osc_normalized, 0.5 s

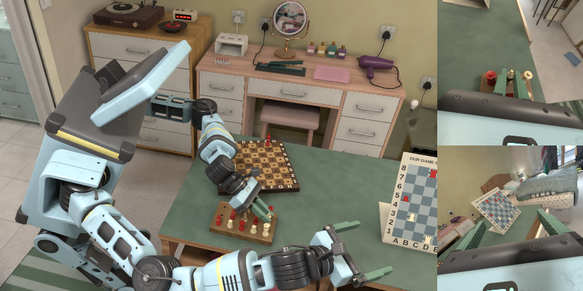R 787 -453 1168, 93 35 -8, 34 -93 -15, 110. L 601 -204 989, 72 -40 -57, -48 -88 1, 15. Base. Camera 431 -981 1848, 1 80 -60, 100 0 2

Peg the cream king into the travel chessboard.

[0.000, 0.000, 0.000, 0.000, 0.000, 0.000, -1.00, 0.016, 0.047, 0.305, -0.001, -0.001, 0.028, 1.00, 0.000, 0.000, 0.000]
